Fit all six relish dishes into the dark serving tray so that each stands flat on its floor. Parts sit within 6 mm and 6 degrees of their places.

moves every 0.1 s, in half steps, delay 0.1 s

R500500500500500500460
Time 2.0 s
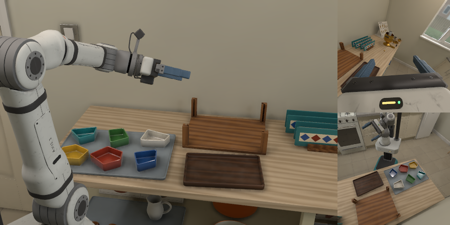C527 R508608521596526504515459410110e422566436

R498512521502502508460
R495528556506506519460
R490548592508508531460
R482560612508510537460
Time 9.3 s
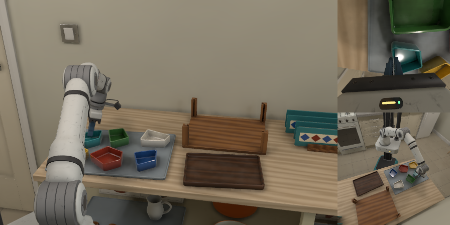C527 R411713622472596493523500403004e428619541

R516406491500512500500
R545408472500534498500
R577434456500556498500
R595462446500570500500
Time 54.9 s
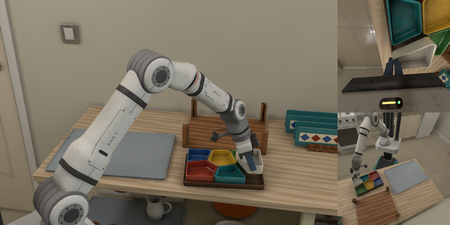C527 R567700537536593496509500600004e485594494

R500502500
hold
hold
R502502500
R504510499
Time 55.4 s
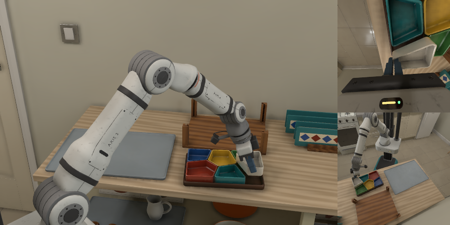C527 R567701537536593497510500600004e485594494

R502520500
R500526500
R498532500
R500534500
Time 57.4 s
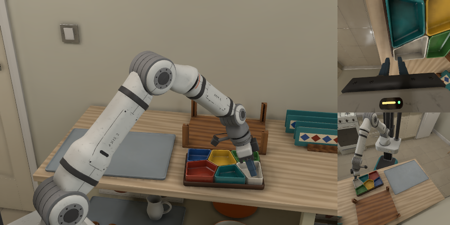C527 R566696536537593497510500599022e481589491

R439418463
R444446466
R456466472
R474486485
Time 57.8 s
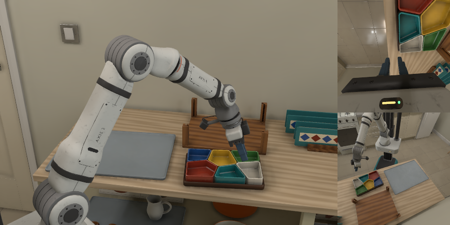C527 R554681529537593497510499599022e470579483

hold
R500500500
hold
hold
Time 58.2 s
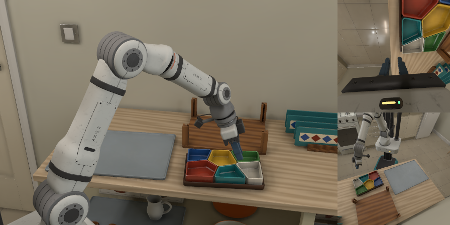C527 R553680528536593497510500599022e469578482

hold
hold
hold
hold
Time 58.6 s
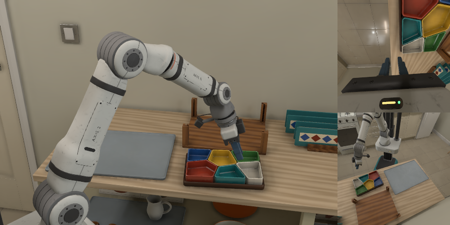C527 R553680528536593496510500599022e469578482

hold
hold
hold
hold
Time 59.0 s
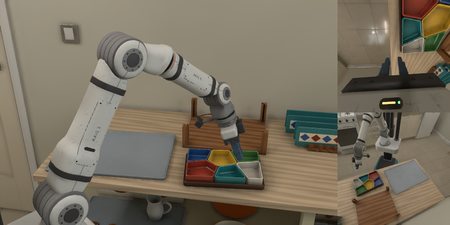C527 R553680528536593497510500599022e469578482

done
